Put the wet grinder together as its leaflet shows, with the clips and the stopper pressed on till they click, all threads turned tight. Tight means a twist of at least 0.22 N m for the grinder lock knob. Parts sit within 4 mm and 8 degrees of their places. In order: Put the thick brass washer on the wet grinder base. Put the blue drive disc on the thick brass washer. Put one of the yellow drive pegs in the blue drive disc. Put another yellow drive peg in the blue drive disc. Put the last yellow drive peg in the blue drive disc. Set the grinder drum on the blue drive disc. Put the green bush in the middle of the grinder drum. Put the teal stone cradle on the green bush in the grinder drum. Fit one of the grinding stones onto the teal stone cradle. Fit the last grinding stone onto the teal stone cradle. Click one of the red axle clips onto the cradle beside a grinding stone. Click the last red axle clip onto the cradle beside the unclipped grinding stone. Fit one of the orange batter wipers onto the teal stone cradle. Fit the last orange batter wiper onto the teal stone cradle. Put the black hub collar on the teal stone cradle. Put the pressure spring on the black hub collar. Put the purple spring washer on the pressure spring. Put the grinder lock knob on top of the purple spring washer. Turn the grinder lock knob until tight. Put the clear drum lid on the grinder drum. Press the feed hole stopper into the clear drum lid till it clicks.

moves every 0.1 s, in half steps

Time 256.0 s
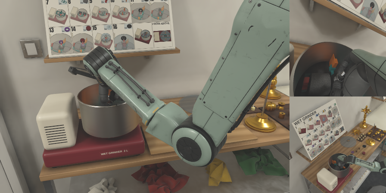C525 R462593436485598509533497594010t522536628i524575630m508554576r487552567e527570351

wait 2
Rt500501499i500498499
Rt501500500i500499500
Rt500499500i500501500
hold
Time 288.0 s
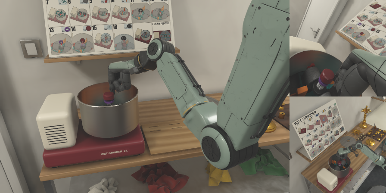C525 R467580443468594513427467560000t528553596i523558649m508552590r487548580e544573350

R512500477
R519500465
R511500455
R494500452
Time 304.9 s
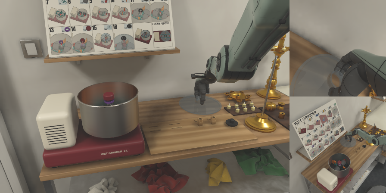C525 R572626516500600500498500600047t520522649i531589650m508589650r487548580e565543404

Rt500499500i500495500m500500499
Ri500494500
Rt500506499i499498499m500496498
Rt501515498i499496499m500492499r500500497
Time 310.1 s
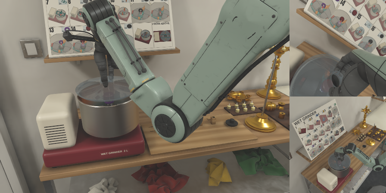C525 R462564436500600500499500600043t520524649i531586650m508586650r487552568e516563363

R501516503501502498500
R501524503500500496500t500520496i499492499m500489497
R500524500
R498518499500500500500
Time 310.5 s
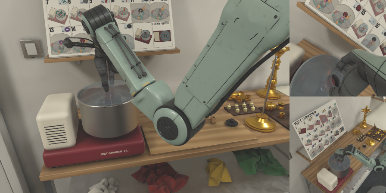C525 R463570437502600500499500600043t519524649i531586650m508586650r487552568e518564362

R500508500
hold
hold
hold
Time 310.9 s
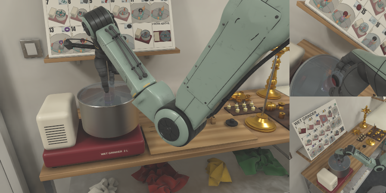C525 R463570437502600500500500600043t519524649i531586650m508587650r487552568e518564361

Rt500510498i500496499m500494498
Rt501500500i500499500m500499500
Rt500499500i500501500m500501500
hold
Rt499500500i500502500m500501500
Rt500499500m500501500
Rt500496500i500505500m500506500r500500501
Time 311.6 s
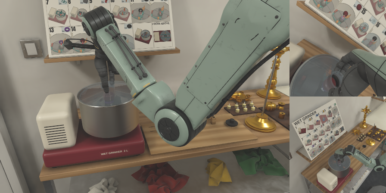C525 R463570437502600500500500600048t519521649i531588650m508588650r487552568e518564361

Rt500494500i500507500m500508500r500498505
Rt500496500m500505500r500497508
Rt501500500r500497508
Rr500499506
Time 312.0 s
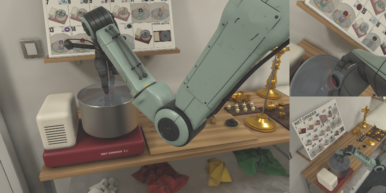C525 R463570437502600500500500600059t519516649i531594650m508595650r487549575e518564361

Rr500500504
R500488500
R500464500r500500501
R507456500
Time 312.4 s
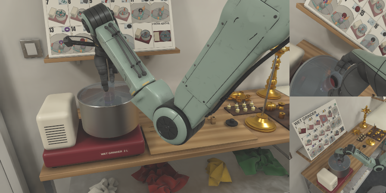C525 R463566437502600500500500600058t520518649i531595650m508595650r487549579e517563362

R523468500502498501500
R550488502501496503500t500503500i500496500m500496500
R580506503500494504500t500507500i500493500m500493500
R598518507501492505500t500510500i500490500m500490500
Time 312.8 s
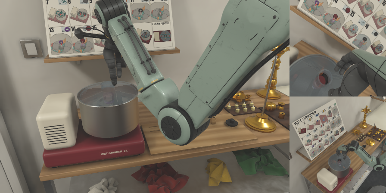C525 R473563437499600501497499600052t520520649i531591650m508591650r487549579e522565362

R603528510502492504500t500511500m500490500
R599532513502494501500t500503500i500494500m500495500
R597536514502494501500t500503500i500496500m500496500
R596538515t500500499i500499500m500499500
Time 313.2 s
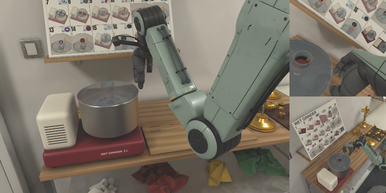C525 R496570440497600502491498600035t520528649i531582650m508582650r487549579e538571355

R596540518500496500500t500507499i499497499m500496499r500500499
R595540520501496498500t500502500i500499500m500499500r500500501
R595542520501496498500t500502500i500497500m500498500r500499500
R593544520t500508498i500495499m500495499r500500497
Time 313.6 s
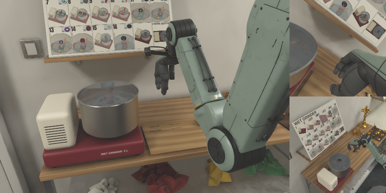C525 R517579444497600502487498599029t520532648i531580650m508580650r487548580e548574348

R593544520501498498500t500499500i500501500m500501500r500500501
R593544520500498496500i500502500r500500501
R593544520500498496500
R593544520501496498500
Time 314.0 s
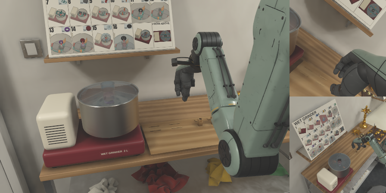C525 R538589449498600501485498599029t520532648i531580650m508581650r487548580e552574344

R593544520501496498500
R593544520
R592544522499498497500
R593544520499496497500
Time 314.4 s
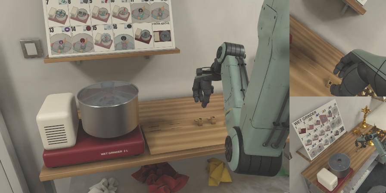C525 R559599454498600501483499598030t520532648i531580650m508581650r487548580e556574346

R593544520
R593544520501498498500
R592542522501496498500
R591544519499496497500
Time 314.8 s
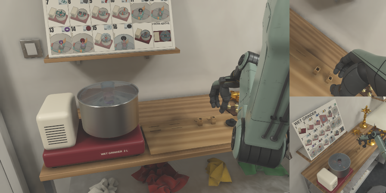C525 R580609459499600501480499598030t520532648i531580650m508581650r487548580e561573352

R589544518499496497500
R578538518
R560528513499498497500
R537518508
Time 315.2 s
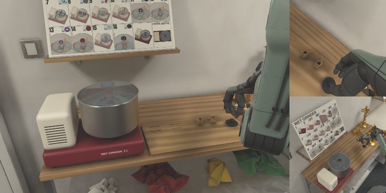C525 R597618462500600500477500597030t520532648i531580650m508581650r487548580e568570359

hold
R501500498
hold
R500498500
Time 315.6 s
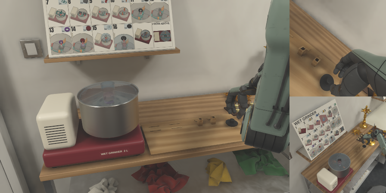C525 R599619462500600500477500597030t520532648i531580650m508581650r487548580e569570359

hold
hold
R499500502
hold
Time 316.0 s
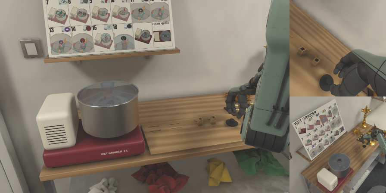C525 R599619463500600500477500597030t520532648i531580650m508581650r487548580e569570360

hold
hold
R490516497
R480530495
R484534495
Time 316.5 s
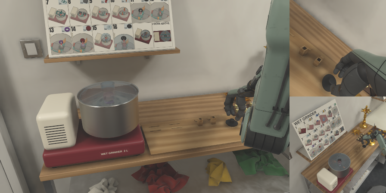C525 R597622462500600500477500597030t520532648i531580650m508581650r487548580e568570358

R494530499
R498518499
R500506500
hold
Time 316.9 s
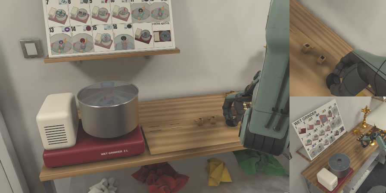C525 R596626462500600500477500597030t520532648i531580650m508581650r487548580e567570358

Rt500501500i500499500m500499500
Rt500504500i500496500m500495500
hold
Ri500496500m500495500
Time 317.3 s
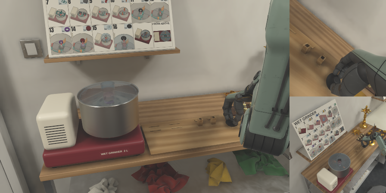C525 R596626462500600500477500597023t520535648i531577650m508577650r487548580e567570358

Rt500503500i500496500m500495500
Ri500496500m500495500
Rt500503500i500496500m500495500
Rt499503500i500496500m500495500
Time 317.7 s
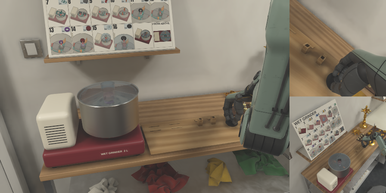C525 R596626462500600500477500597015t520537648i531572650m508571650r487548580e567570358

Rt499503500i500496500m500495500
Rt500498500i500495500m500501500
Ri500495500m500501499
Rt500505499i500499500m500496499
